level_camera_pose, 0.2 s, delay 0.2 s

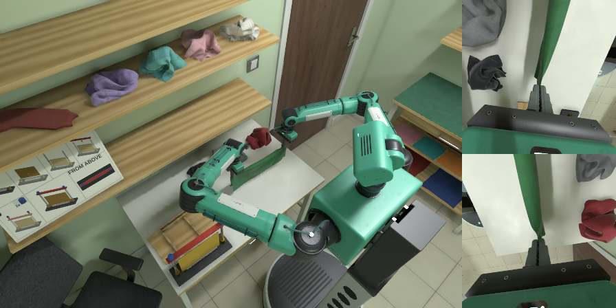R 277 1229 1065, 0 100 -1, -61 1 79, 3. L 0 1226 867, -1 100 0, 60 0 -80, 2. Base. Camera 1405, -1 77 63, 100 1 0
R569807516500600499439501579003 L500806467499600500560500420002 B500500500

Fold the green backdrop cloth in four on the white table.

R570809518500600499439501579002 L501808468499600500560500420001
